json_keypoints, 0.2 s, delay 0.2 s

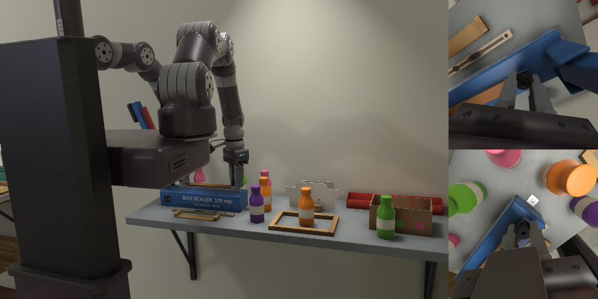R 504 -118 96, 0 0 -100, -64 -76 0, 24. L 503 92 96, 0 0 -100, 65 76 0, 25. Base. Camera -678 -599 472, 90 40 -20, 39 -92 -6
{"right": {"points": [503.6, -118.1, 215.8, 518.1, -100.9, 95.9, 489.6, -134.7, 95.8]}, "left": {"points": [503.0, 92.9, 216.0, 517.6, 109.3, 95.9, 488.8, 75.3, 96.0]}, "base": [0.0, 0.0, 0.000]}

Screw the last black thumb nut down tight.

{"right": {"points": [503.1, -117.3, 216.0, 512.0, -90.2, 96.0, 494.2, -143.7, 95.9]}, "left": {"points": [502.7, 92.6, 216.2, 512.5, 120.0, 96.0, 493.3, 63.6, 96.4]}, "base": [0.0, 0.1, 0.000]}
